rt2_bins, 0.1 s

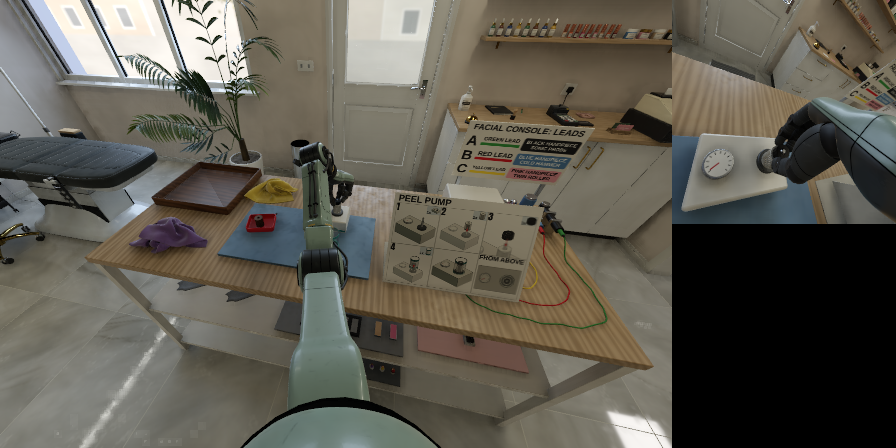R 874 34 140, 0 1 -100, 76 -65 0, 19, tips 20 37 148, 31 75 149, 8 76 149, -13 51 67. Camera 114 5 691, 75 3 -66, 4 -100 0

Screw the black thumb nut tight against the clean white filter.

0 128 128 128 129 128 110 245 128 126 129 128 129 128 128 129 129 128 128 128
